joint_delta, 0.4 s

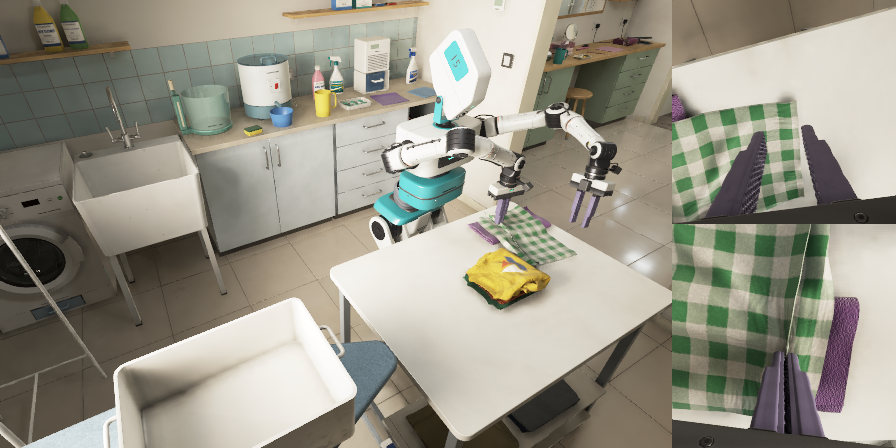R joints 122 -1 -116 99 -59 62 103, 360 51 55, 0 0 -100, -30 -95 0, 2. L joints 114 31 -115 71 -62 74 -68, 590 175 124, 11 -19 -97, 97 -21 15, 38. Torso joints 265. Base. Camera 1049 -1199 952, -68 46 -57, 57 82 -3

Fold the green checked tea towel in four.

R502507501507498495501498 B500500500
